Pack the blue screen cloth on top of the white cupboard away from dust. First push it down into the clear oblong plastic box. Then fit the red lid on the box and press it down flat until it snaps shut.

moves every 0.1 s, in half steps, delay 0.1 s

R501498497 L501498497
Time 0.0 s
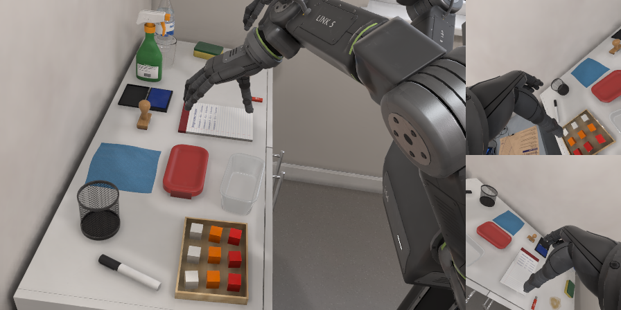C540 R542606490501600500400501508081t513490603i518589604m503590605r489590602l476588586e636583501 L515605407500600500600500492081t513510603i518411604m503410605r489410602l476412586e563551333

R501500497 L501502497
R501508497e498512501 L501510497e499512503
R503520497e500524500 L503522497e499524503
R504534498e500538500 L503534497e501538502
R504546498e500550500 L503546497e500548500
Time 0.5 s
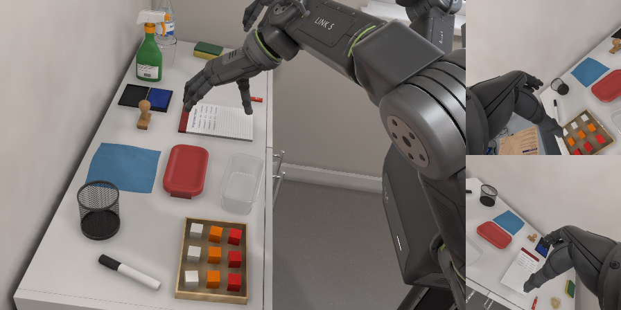C540 R542608490501600500400501508081t513490603i518589604m503590605r489590602l476588586e636586501 L515607407500600500600500492081t513510603i518411604m503410605r489410602l476412586e563554333

R502560499e501558502 L501558497e498556501
R501568497e501562502 L501568497e496560502
R501566497e501562502 L502566499e496560502
R501560497e500558500 L504562498e499558503
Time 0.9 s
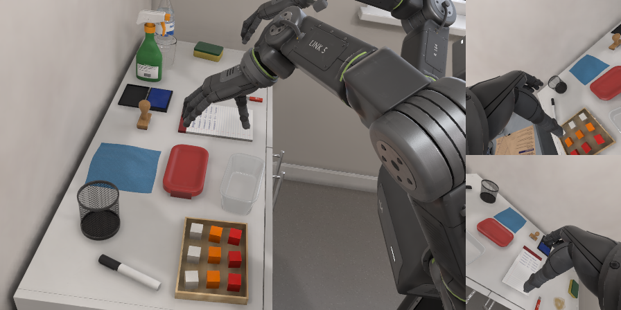C540 R542618490501600500400501508081t513490603i518589604m503590605r489590602l476588586e636595502 L515616407500600500600500492081t513510603i518411604m503410605r489410602l476412586e562563333

R503556497e500558500 L504556498e499558503
R503556497e500558500 L503556497e498558501
R503554497e498558501 L501554497e498558501
R501556497e498558501 L501556497e498558501
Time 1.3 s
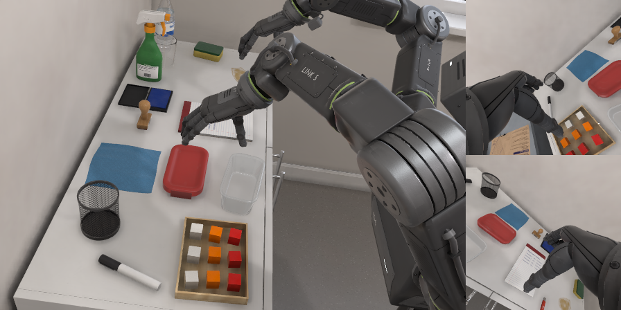C540 R542627490501600500400501508081t513490603i518589604m503590605r489590602l476588586e636604502 L515626407500600500600500492081t513510603i518411604m503410605r489410602l476412586e562572333

R501556497e498558501 L501558497e499558503
R501554497e500558500 L501556497e501558502
R504554498e500558500 L501556497e501558502
R504556498e500558500 L501554497e499558503
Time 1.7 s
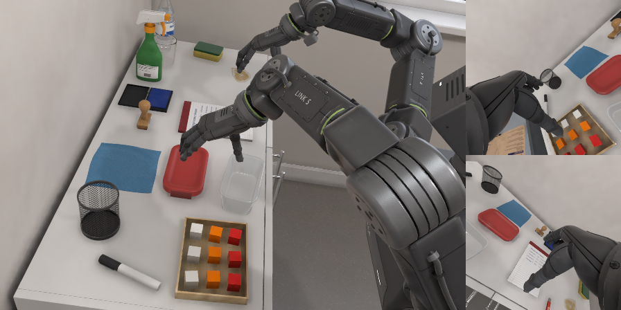C540 R542636490501600500400501508081t513490603i518589604m503590605r489590602l476588586e636613502 L515635407500600500600500492081t513510603i518411604m503410605r489410602l476412586e562581333

R502556499e500558500 L504556498e498558501
R501556497e498558501 L504556498e498558501
R501554497e498558501 L502554499e500558500
R501554497e498558501 L501554497e501558502
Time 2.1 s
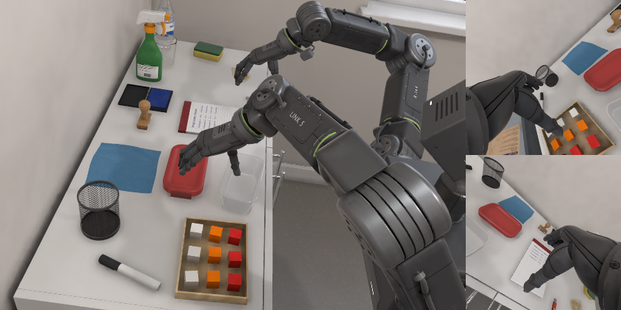C540 R542645490501600500400501508081t513490603i518589604m503590605r489590602l476588586e636622502 L515644407500600500600500492081t513510603i518411604m503410605r489410602l476412586e562590333

R501554497e500558500 L501554497e501558502
R501556497e500558500 L501556497e500558500
R501554497e500558500 L501556497e498558501
R504550498e498556501 L501550497e500556500
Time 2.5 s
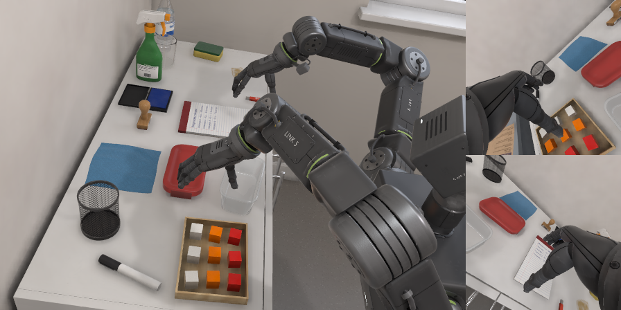C540 R542654490501600500400501508081t513490603i518589604m503590605r489590602l476588586e636631502 L515653407500600500600500492081t513510603i518411604m503410605r489410602l476412586e562599333

R504538498e497550499 L501540497e503552501
R502526499e497536499 L504526498e503538501
R501512497
hold
